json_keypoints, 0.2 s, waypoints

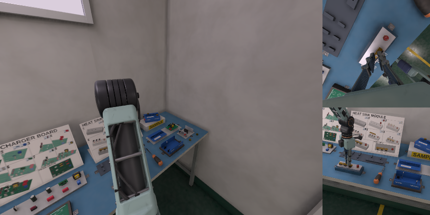R 390 -264 921, 0 0 -100, -84 -54 0, 14. Base. Camera -34 56 1569, 46 -78 -42, -86 -50 0
{"arm": {"points": [389.2, -263.9, 1041.1, 404.2, -255.2, 921.2, 375.3, -273.7, 921.1]}, "base": [0.0, 0.0, 0.000]}

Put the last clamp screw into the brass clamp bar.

{"arm": {"points": [388.8, -263.1, 1041.1, 400.6, -256.2, 921.2, 377.9, -271.0, 921.1]}, "base": [-0.1, -0.5, 0.000]}
